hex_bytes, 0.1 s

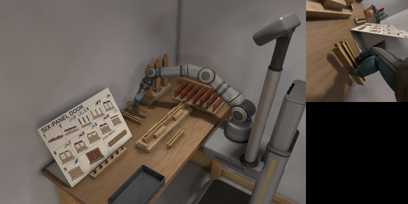R -99 908 1296, -25 95 18, -55 1 -84, 17, tips 14 22 105, 18 52 105, 4 52 105. Base. Camera 979, 0 56 83, 100 0 0

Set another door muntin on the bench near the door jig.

800800800800800800F87800800800800800800800800800800800800
